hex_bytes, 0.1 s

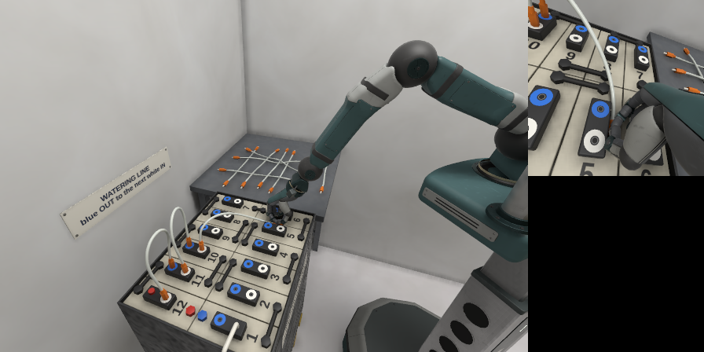R 41 607 635, -1 93 -37, -74 24 63, 0, tips 18 39 105, 20 49 106, 7 44 64. Base. Camera 1479, 0 54 84, 100 1 0

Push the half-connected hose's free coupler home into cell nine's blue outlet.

800800800800800800FFF7F17E18207F2819825800800800800800800
